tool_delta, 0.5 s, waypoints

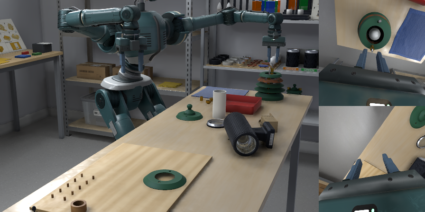R -108 306 1650, 0 100 0, 90 0 43, 60. L 582 368 2212, 0 100 -1, -92 1 40, 28. Base. Camera 1311, 0 27 96, 100 1 0

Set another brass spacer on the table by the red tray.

R500500500 L502502540500500499500 B500500500
